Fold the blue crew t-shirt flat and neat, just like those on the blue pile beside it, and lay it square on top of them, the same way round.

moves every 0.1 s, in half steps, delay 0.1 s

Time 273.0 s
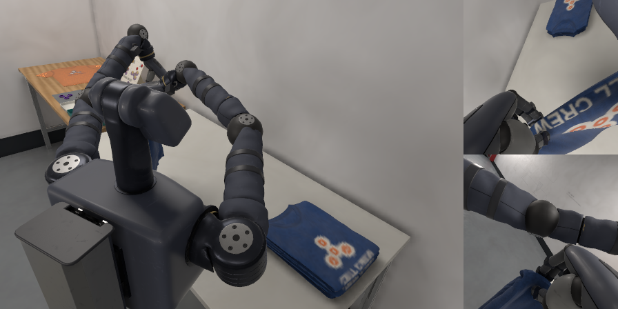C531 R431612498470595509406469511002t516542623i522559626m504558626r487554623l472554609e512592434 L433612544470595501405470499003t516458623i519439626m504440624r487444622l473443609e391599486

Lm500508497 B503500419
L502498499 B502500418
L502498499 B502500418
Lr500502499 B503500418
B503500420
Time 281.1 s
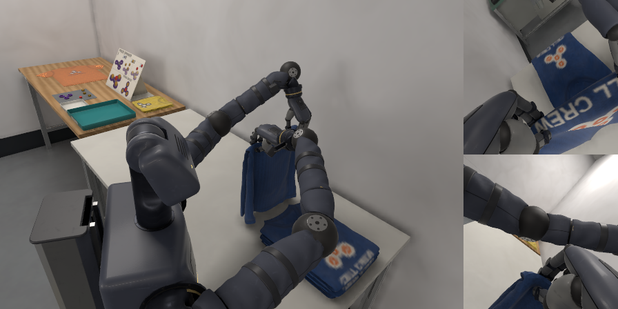C531 R526632482473586543447450568002t514542622i518559626m504559626r487555623l472554609e548618369 L560632512481596521431472567002t519458623i521439626m504441624r487445622l473443609e492619499

R501498498
hold
hold
hold
hold
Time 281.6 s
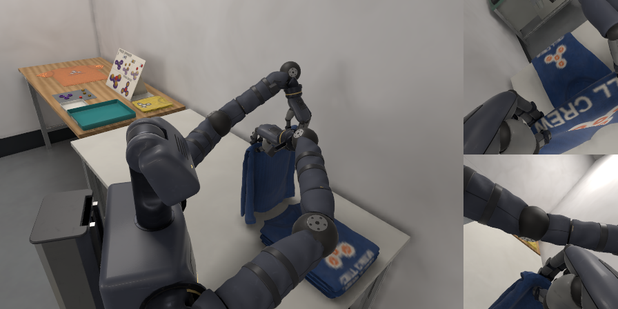C531 R526632482473586543447450568002t514542622i518559626m504559626r487555623l472554609e548618369 L560632512481596521431472567002t519458623i521439626m504441624r487445622l473443609e492619499

hold
hold
hold
hold
R500500500
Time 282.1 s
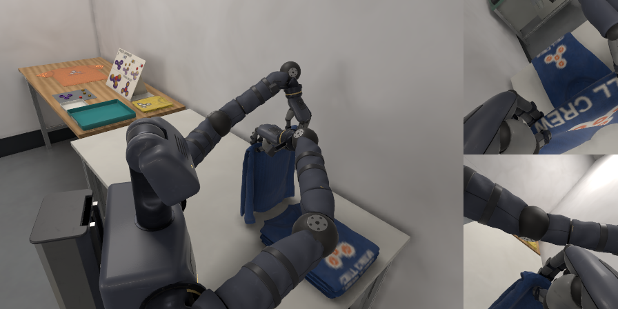C531 R526632482473586543447450568002t514542622i518559626m504559626r487555623l472554609e548618369 L560632512481596521431472567002t519458623i521439626m504441624r487445622l473443609e492619499

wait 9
R507500491 L507500491498500499500
R513500483498500499500 L513502483
R516502480 L516502480
R516502480 L519502478
R520502474499500498500 L522502475
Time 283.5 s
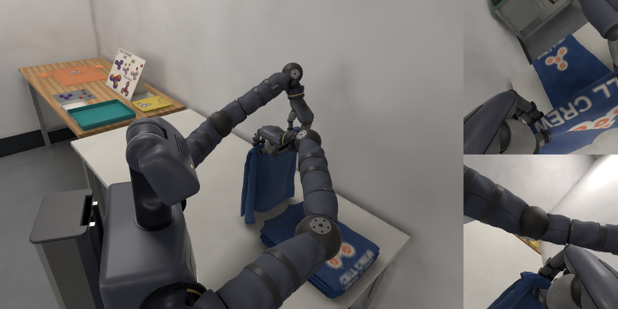C531 R528632479474587542447450569002t514542622i518559626m504559626r487555623l472554609e550618367 L562632510481596520431473567002t519458623i521439626m504441624r487445622l473443609e494620498

R526502468 L525502470
R531504465499500498500 L529504464502502501500
R531504463498500499500 L531504463
R529504464496500499500e516496471 L531504463502500501500
R528504466e515494469 L531506465
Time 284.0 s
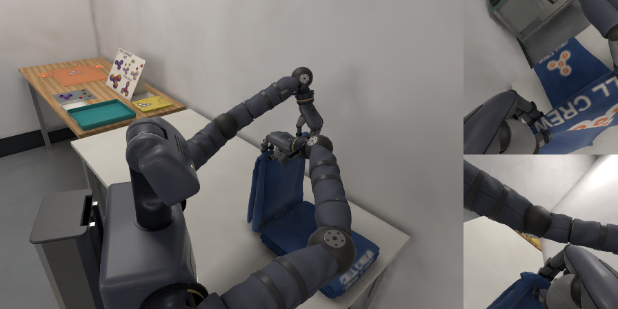C531 R535633471475588541446452569002t514542622i518559626m504559626r487555623l472554609e555619359 L569633502481596521432472567002t519458623i521439626m504441624r487445622l473443609e499620495

R528510466499500498500 L529510464
R531516465 L529514464502500501500
R531518465498500499500 L531518465
R531518465 L531518465
R529518464498500499500 L531518465499500502500
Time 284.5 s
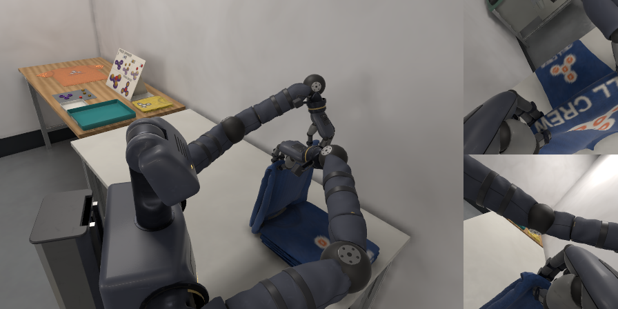C531 R543637462476589540446454570002t514542622i518559626m504559626r487555623l472554609e560620351 L577637492480596522432470567002t519458623i521439626m504441624r487445622l473443609e505621491

R529518464e513506468 L529520464e521500483
R528522466498500499500 L526524468502500501500
R525528470 L525526470
R523532471 L525530472
R525530472 L525530472
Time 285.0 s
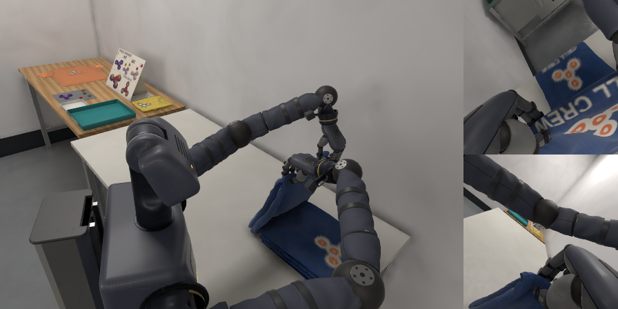C531 R551643453477589539446455571002t514542622i518559626m504559626r487555623l472554609e563624342 L585643483479595523432469567002t519458623i521439626m504441624r487445622l473443609e510623487

R527530470 L525530470
R523530469 L525530470
R523530469 L523530469
R525530472e505516474 L523530471
R525530472e505516474 L525530472
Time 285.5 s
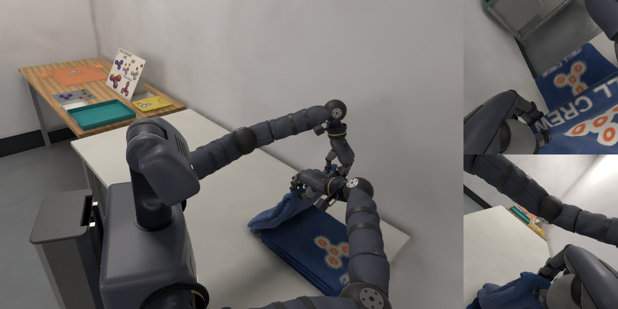C531 R558652445477589539446455571002t514542622i518559626m504559626r487555623l472554609e566631335 L592652475479595523432469567002t519458623i521439626m504441624r487445622l473443609e515626483

R525530472e505516476 L525530472
R525530470 L525530470
R525530470 L525532470
R525530472 L525530470
R523534471 L522532473499500498500
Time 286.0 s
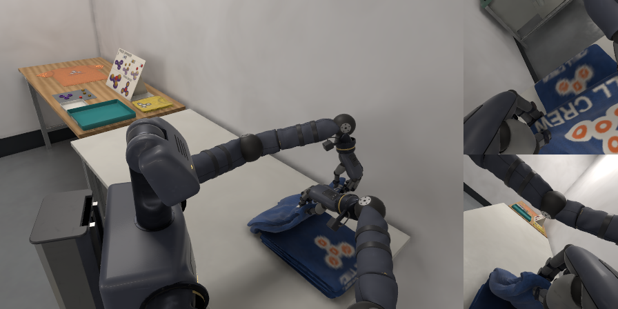C531 R565660437477589539446455571002t514542622i518559626m504559626r487555623l472554609e567635329 L599660467479595523432469567002t519458623i521439626m504441624r487445622l473443609e520630477

R525534472 L522534473
R524534473 L523534471499500498500
R525532472502500501500e500516479 L525532472
R525534472 L525532472499500498500
R525534472 L523532471501500496500
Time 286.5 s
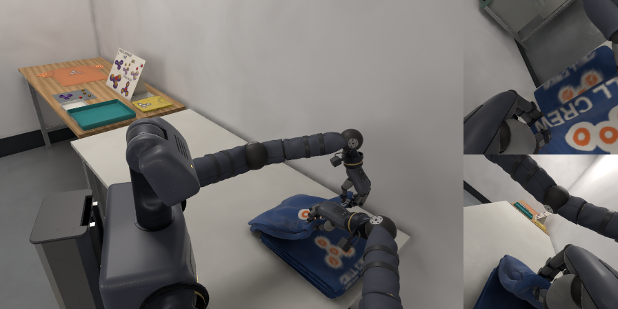C531 R571669429476589539446454571002t514542622i518559626m504559626r487555623l472554609e567641323 L605669460481596522432471567002t519458623i521439626m504441624r487445622l473443609e524634471

R523534471 L522534473
R523532471500500500500 L524534473499500498500
R522530473 L522530473
R515520483 L513518483
L504506495501502498500
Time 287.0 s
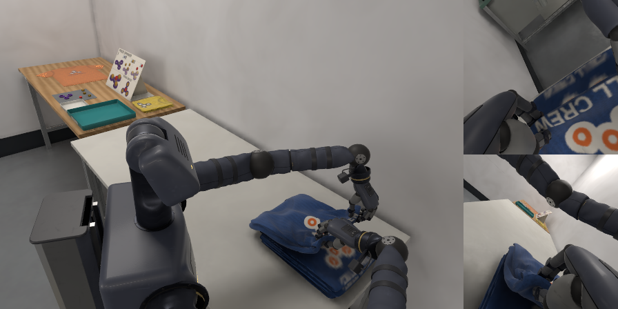C531 R578678422476589540446454570002t514542622i518559626m504559626r487555623l472554609e566647319 L612678452482596521431473567002t519458623i521439626m504441624r487445622l473443609e528637464

R498500501500500500500
hold
hold
hold
L501498498
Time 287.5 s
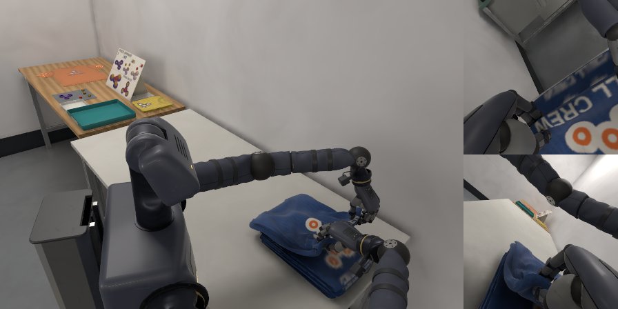C531 R578679421476588540446454570002t514542622i518559626m504559626r487555623l472554609e566648319 L612679452483596522431473568002t519458623i521439626m504441624r487445622l473443609e528637463

L501498498
hold
hold
hold
hold
R507508491502500501500 L507508491
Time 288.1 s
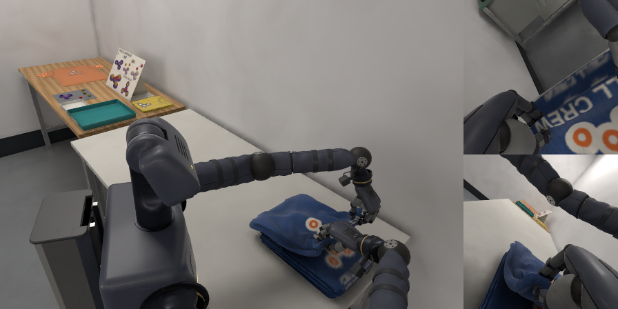C531 R578679421476588540446454570002t514542622i518559626m504559626r487555623l472554609e566647319 L613679452483596522432473568002t519458623i521439626m504441624r487445622l473443609e529637463

R513516483 L513516485
R517520478501500502500e494526492 L516520480499500498500
R519520478501500502500e495524496 L516520480
R516522481501500502500e495516495 L516522481
R516520481 L516520481501500498500
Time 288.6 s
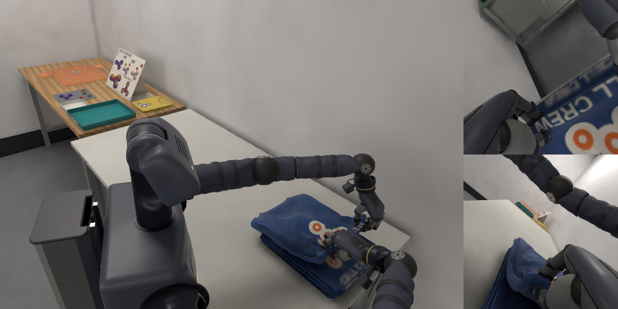C531 R582684417475587541446452569002t514542622i518559626m504559626r487555623l472554609e565652318 L616684447484597521431474568002t519458623i521439626m504441625r487445622l473443609e531638458

R516520480502500501500 L516520480499498496500
R518520480504500501500 L516520481
R514520481 L515520483499500498500
R513518483501500502500 L515516483499502496500
R515516483 L513516483
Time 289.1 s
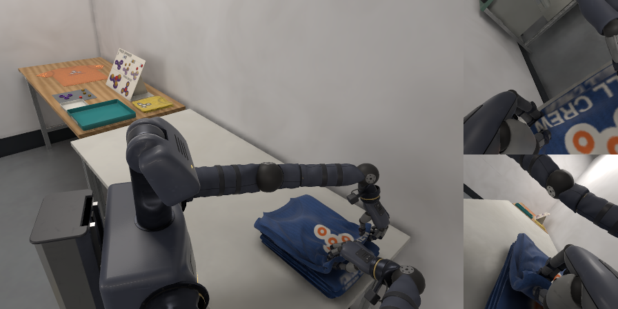C531 R586689412473586543447449568002t514542622i518559626m504559626r487555623l472554609e565655317 L620690443486597520430476568002t519458623i521439626m504441625r487445622l473443609e534639450

R515518483502502501500 L513516483499500496500
R513518483504502501500 L515516483499500496500e514486442
R513516483503500503500 L511516484e514474427
R509510490 L504512487501500498500e510482451
Li499521492e503496480
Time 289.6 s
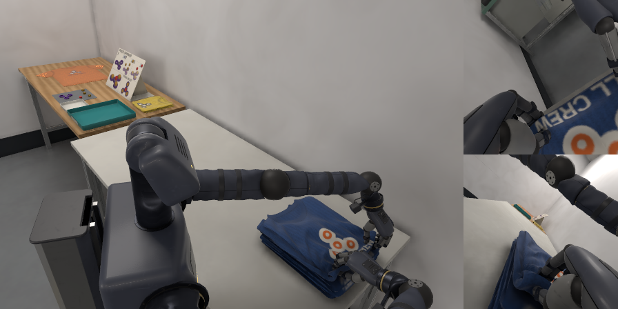C531 R590694407472584546448447567002t514542622i518559626m504559626r487555623l472554609e564658317 L624694438489597520430479568003t519457623i521439626m504441625r487445622l473443609e536636437

R499500502
L500500500
Lt501473486l500501500
hold
hold
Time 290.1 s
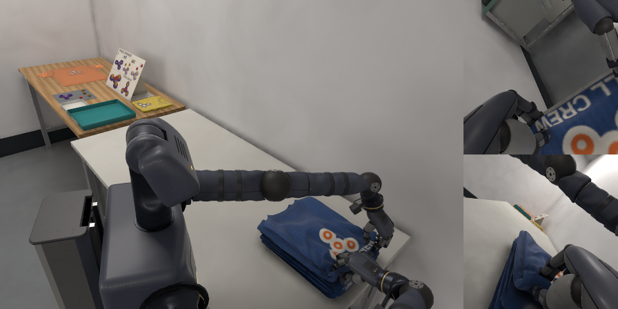C531 R590694407472584545448447567002t514542622i518559626m504559626r487555623l472554609e564658317 L624694438490597520430479568003t519457623i521438626m504441625r487445622l473444609e537635434

hold
R497502497 L504502501497500497500e494522538
R494506492 L504504499495502496500e485534568
R494508492 L499508502495500495500e487534569
R493508494498500499500t505525488i501481492m500490495 L498508501495500495500t500475488i499520492e488530551
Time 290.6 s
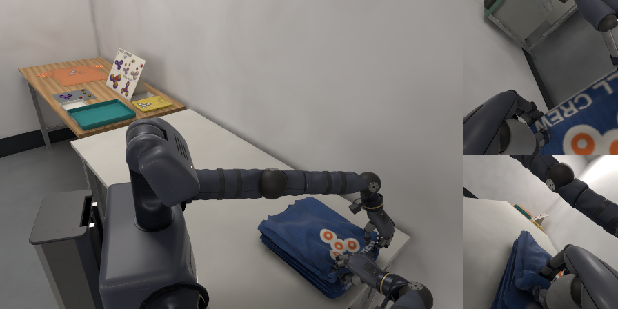C531 R589695407472585545448447567002t514542622i518559626m504559626r487555623l472554609e564659316 L624694438492598518430481569003t519457623i521438626m504441625r487445622l473444609e536639442

Rt504519492i502484494m500492496 L500502500495500495500t500479490i499518493m501506497e494520529
R499504496498500499500t503517493i502486495m500493497 L501504498497500497500t499481492i499517494m501506498e496512515
R501500498497500497500t502512496i501489497m501494498r500499499l500502500 Lt499487494i500514495m501505498r501500500l500499500e498502508
R501502498t501502499i500495498m501498499r500503499l500506500 L502504501497500497500t497499499i500508497m500502499r500497500l500496500
R501502498496500499500t500495501i500500499m500501499r500505499 L502502499t497507502i500503499m500501500r500495500l500494500
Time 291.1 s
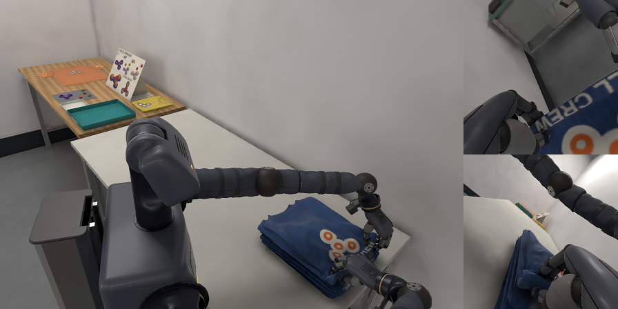C531 R589695406473586544447449568004t515540623i521559626m504559626r487555623l472555609e564659314 L624695438495599515429486569004t518458623i521438626m504440625r488444622l473444609e533643449

R501502498496500499500t500493501i500502499m500502499r501506499l500506500 L502502499497500497500t496510502i500500499m500498500r500493500l500494500
R502500499495500495500t500493501i500503500m500504500r501507499l500506500 L504500499t496510501i500499499m500497500l500494500
R503496497492500492500t500493500i500504500m500505500l501506500 L502498499497498497500t497508500i500498499
R503496497488500492500t500492500i500505500m500504500r500504500l501506500 L503496497497500497500t498508500i500496500m500497500r500497500l500496500
R503496497488500492500t500493500i500505500l500504500 L502498499497500497500t499507500m500496500r500496500l500496500
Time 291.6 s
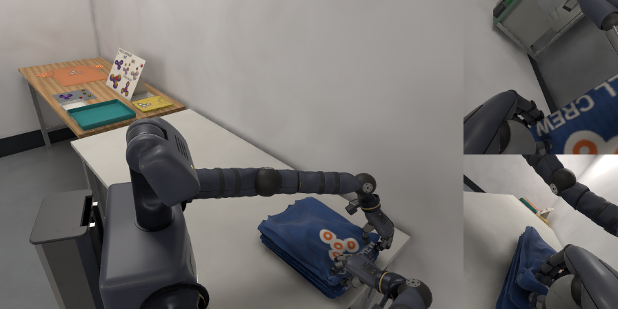C531 R589695405477589539446455571018t515530624i521563625m504564625r488564621l473565609e564657314 L625695437497599512429490569019t514471625i521437625m504437625r488437622l473435609e533644451

R502496499490500491500t500494500i500504500m500503500r500503500l500504500 L505496495497500497500t500507500i500496501m500496500r500496500l500495500
R503496497490500491500t500497500i500503500m500504500r500504500l500505500 L504498495497500495500t501502500i500496500m500496500r500496500l500495500
R501496496490500491500i500503500m500505500r500505500e507476498 L504496495497500495500i500496500m500496500r500496500l500496500
R501496496490500493500m500503500l500503500 L502498499497500497500t501499500
R502496499493500496500 L502498499
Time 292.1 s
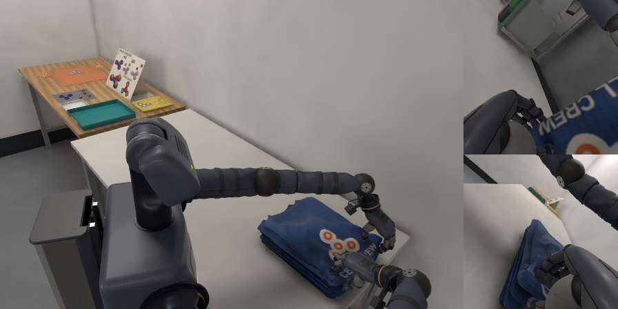C531 R590695404484594529442467575030t515524624i521569625m504569625r488570622l473572609e565652313 L626694436501600509429494570031t514477625i521431625m504431625r487431622l473428609e532645452

hold
hold
hold
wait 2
R498500501
L498500499
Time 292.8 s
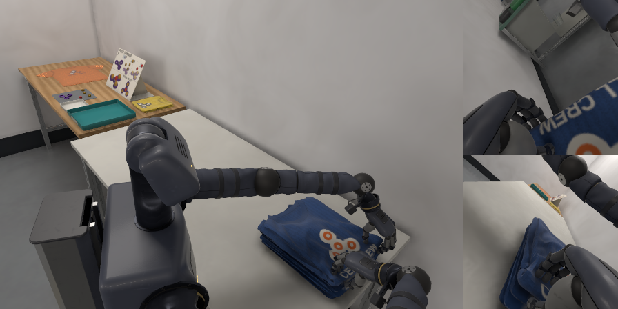C531 R591695403485595527442469576031t515524624i521570625m504570625r488571622l473572609e566650314 L627694436501600509429495570031t515477624i521430625m504430625r487430622l473428609e532645452

hold
hold
hold
R499476496497500497500t500497500i500503500m500503500r500502500l500503500 L488478505499500498500t500502500i500497500m500497500r500497500l500497500
R498454491495500495500t500496500i500504500m500504500r500504500l500504500 L476456510495500495500t500503500i500496500m500496500r500496500l500496500
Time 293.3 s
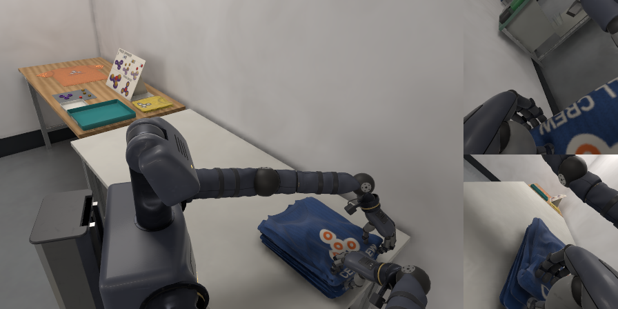C531 R590694403485595527442470576031t515524624i521570625m504570625r488571622l473572609e566650314 L626694435501600508429495570031t515477624i521430625m504430625r487430622l473428609e532645453

R498442491493500494500t500495500i500505500m500505500r500504500l500505500 L467446514495500495500t500505500i500495500m500495500r500495500l500495500
R498446491493500494500r500503500 L465448513495500496500i500497500m500497500r500497500
R501458488495500496500t500496500i500503500m500504500r500503500l500503500 L459456520495500496500t500504500i500496500m500497500r500497500l500496500
R505472483497500497500t500496500i500503500m500503500r500504500l500503500 L446466529495500496500t500503500m500497500r500497500
R507476483497500497500t500496500i500504500m500504500r500504500l500504500e501478490 L438468535495500496500t500504500i500496500m500496500r500496500l500496500e446504574
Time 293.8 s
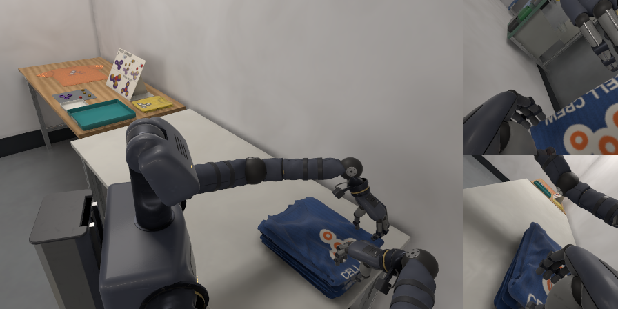C531 R591682400490597522441477577044t515517624i521576625m504577625r488576622l473579609e567642310 L617681440506600505428501570043t515482624i521424625m504424625r487424622l472421609e524647470

R504476485m500503500r500503500e501478490 L436468536495500496500
R504476485496500499500t501497500i500504500m500503500r500503500l500503500 L438468537t500504500i500496500m500497500r500496500l500496500
R505478483496500499500t501496500i500503500m500503500r500503500l500503500 L438468535496500499500t500504500m500497500
R505478483497500497500t500496500i500504500m500503500r500504500l500504500 L438468535495500496500t500504500i500496500m500496500r500496500l500496500
R504476485t500497500m500503500 L438470535495500496500t501503500
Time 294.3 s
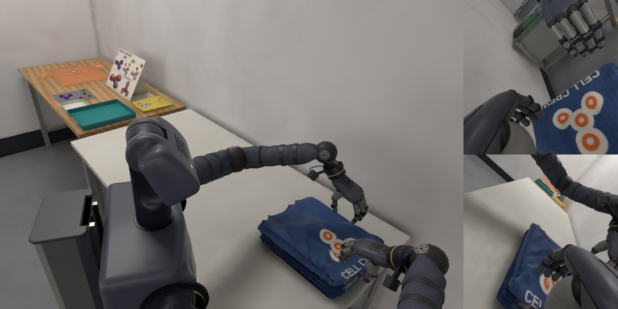C531 R592675396492598519440480578054t515512624i521581625m504581625r488582622l472584610e567637308 L600672449510599501428507570054t514488624i521419625m504419626r487418622l472416609e509647487

R502476484497498497500t500497500i500503500m500504500r500504500l500503500 L438468537495500496500t501504500i500496500m500496500r500496500l500497500
R504478485t500497500i500503500l500503500 L438470537l500497500
R506482487498500499500t500496500i500503500m500503500r500503500 L433480539496500499500t500504500i500497500m500497500r500497500l501498500
R506486487496502499500t500496500i500503500m500503500r500503500l500502499 L427490540t500504500i500497500m500497500r500497500l500498499
R503488488497500497500i500503500m500503500r500503500l500502499 L422496543498500499500i500497500m500497500r500497500l500498499
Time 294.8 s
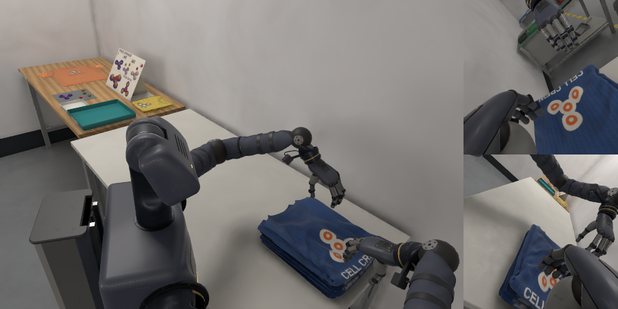C531 R594670392494598517440483578064t515507624i521586625m504586625r488587622l472589609e567634305 L582665459513599497429511569064t515493625i521414625m504414625r487413622l472411609e492647499

R503488490t500497500i500504500m500504500r500504500l500503499 L419496544499500498500t500504500i500496500m500496500r500496500l500496499
R503488490499500498500t500497500l500505498 L421498544496500499500
R505488489t500496500i500503500m500503500r500503500l500506498 L422498543496502499500t500504500i500497500m500496500r500496500l499494498
R505488489496500499500i500502500m500502500r500502500 L422496543
R505488489496500499500t500496500i500503500m500504500r500503500l499505498 L422496543498500499500t500503500i500497500m500497500r500497500l500496498
